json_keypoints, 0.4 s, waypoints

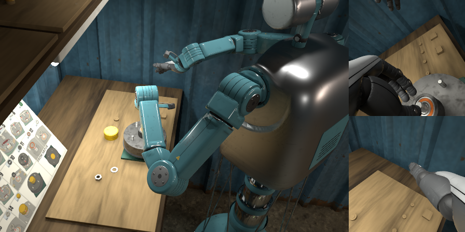R 494 144 214, 16 53 -83, 81 -55 -19, 28, tips 55 104 74, 27 140 101, 4 154 102. L 391 287 154, 0 -1 -100, -89 45 -1, 16, tips 15 -32 124, 24 -63 126, 6 -62 125. Base. Camera -364 869 962, 56 -54 -63, -65 -76 7
{"right": {"points": [474.3, 80.6, 314.0, 474.0, 157.3, 218.7, 513.1, 131.0, 209.4], "thumb": [55.4, 103.8, 73.8], "index": [26.6, 140.0, 101.3], "middle": [4.3, 153.6, 101.9]}, "left": {"points": [390.7, 287.6, 274.4, 375.1, 295.1, 154.4, 407.1, 278.8, 154.5], "thumb": [15.2, -31.6, 124.1], "index": [23.5, -62.6, 125.5], "middle": [6.2, -62.3, 124.9]}, "base": [0.0, 0.0, 0.000]}

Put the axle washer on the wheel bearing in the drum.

{"right": {"points": [474.5, 80.9, 313.8, 474.4, 157.5, 218.4, 513.3, 131.3, 209.2], "thumb": [55.5, 103.8, 73.8], "index": [26.6, 143.3, 97.0], "middle": [4.4, 153.6, 102.0]}, "left": {"points": [390.6, 287.5, 274.5, 356.4, 304.4, 154.3, 425.5, 269.1, 154.7], "thumb": [15.0, 6.1, 124.5], "index": [18.4, -100.0, 125.6], "middle": [5.5, -43.6, 86.4]}}
